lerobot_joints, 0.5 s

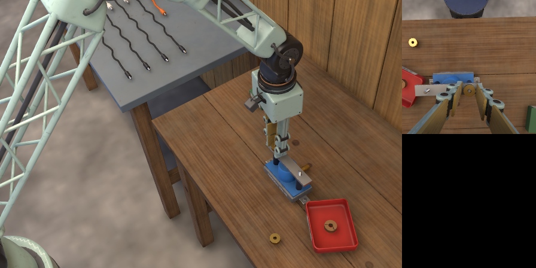R joints 0 40 105 0 36 9, 790 1 119, 0 0 -100, 17 99 0, 35. Torso joints 161. Camera 313 -652 1140, 24 60 -76, 86 -50 -12
{"j1.pos": 0.1, "j2.pos": 39.5, "j3.pos": 104.5, "j4.pos": 0.5, "j5.pos": 36.1, "j6.pos": 9.2, "grip.pos": 20, "t1.pos": 161.0}

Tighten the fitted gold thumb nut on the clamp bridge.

{"j1.pos": 0.0, "j2.pos": 39.4, "j3.pos": 104.7, "j4.pos": 0.2, "j5.pos": 35.8, "j6.pos": -38.0, "grip.pos": 20, "t1.pos": 161.0}
